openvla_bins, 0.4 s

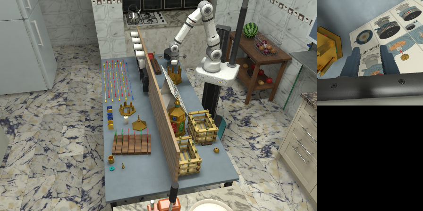R 152 -301 2130, 12 79 60, -24 61 -75, 34. Base. Camera 1369, 0 -77 -64

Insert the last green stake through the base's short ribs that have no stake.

96 75 192 129 161 160 78 128 128 128
